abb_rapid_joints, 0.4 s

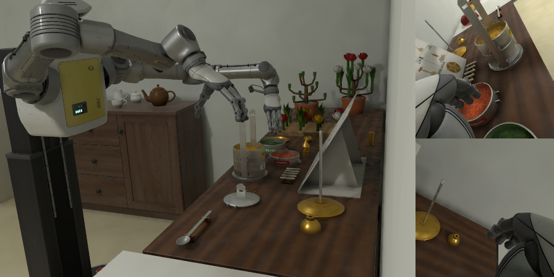R joints 101 56 -92 116 65 -78 100, 676 -125 302, 0 0 -100, 97 -24 0, 104, tips 7 -22 127, 25 124 128, 7 124 128, -11 124 124. L joints 47 69 -39 64 113 -78 -72, 650 531 109, 1 -1 -100, -36 93 -1, 104, tips 7 24 126, 25 -127 126, 7 -127 127, -11 -128 122. Torso joints 680. Base. Camera 1075 -1164 531, -38 89 -25, 92 37 -7
T_ROB_R: MoveAbsJ [100.6,55.8,-91.6,115.8,65.2,-77.9,100.4], vmax, fine, tool0;
T_ROB_R: g_MoveTo 103.7;
T_ROB_R: Set_thumb [7.4,-21.8,126.6];
T_ROB_R: Set_index [25.3,124.1,128.1];
T_ROB_R: Set_middle [6.6,124.4,128.1];
T_ROB_R: Set_ring [-11.3,124.3,124.2];
T_ROB_L: MoveAbsJ [46.9,68.9,-38.7,64.2,113.4,-77.6,-71.7], vmax, fine, tool0;
T_ROB_L: g_MoveTo 103.7;
T_ROB_L: Set_thumb [7.1,24.3,126.2];
T_ROB_L: Set_index [24.7,-126.8,125.7];
T_ROB_L: Set_middle [6.6,-127.0,126.7];
T_ROB_L: Set_ring [-11.3,-128.0,122.2];
Set_torso [680.3];
Set_base [0.0,0.0,0.0];

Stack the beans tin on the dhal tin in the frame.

T_ROB_R: Set_thumb [7.4,-21.5,126.5];
T_ROB_R: Set_index [25.5,124.1,128.3];
T_ROB_R: Set_middle [6.5,124.4,128.0];
T_ROB_L: MoveAbsJ [47.4,67.6,-38.8,60.4,113.2,-80.5,-76.1], vmax, fine, tool0;
T_ROB_L: Set_thumb [7.1,24.5,126.1];
T_ROB_L: Set_index [24.7,-126.2,125.6];
T_ROB_L: Set_middle [6.6,-126.8,126.8];
T_ROB_L: Set_ring [-11.4,-127.9,121.7];
Set_base [0.1,0.0,0.0];
